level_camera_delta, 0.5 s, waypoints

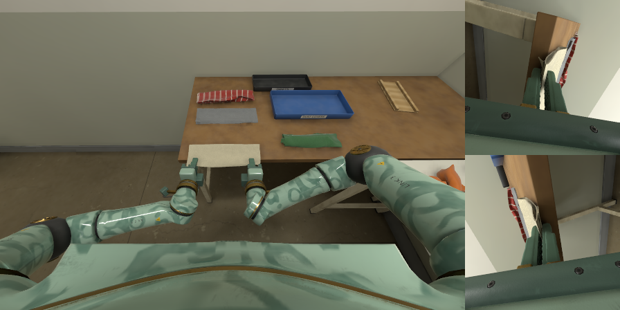R 76 540 304, 0 34 94, 2 94 -34, 3. L -149 542 304, 0 35 94, 1 -94 35, 8. Base. Head 0 58. Camera 546, 0 85 53, 100 0 0

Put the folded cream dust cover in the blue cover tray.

R500492500499500500497 L500490500499500500495 B499500500 E500500
